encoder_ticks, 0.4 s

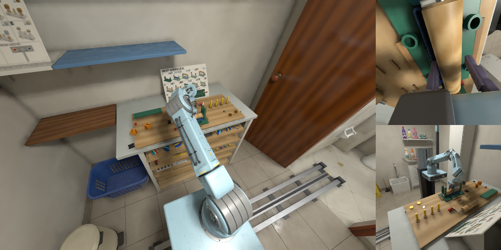R joints -9 67 -46 62 13 91 30, 680 -117 909, -18 0 -98, -98 -1 18, 47. Torso joints 553. Base. Camera 16 156 1542, 65 -25 -72, -35 -94 0
1941,2811,1522,2757,2196,3080,2392,47,553,0,0,2048

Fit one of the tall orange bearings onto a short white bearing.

1950,2789,1520,2718,2149,3143,2385,47,553,0,0,2048
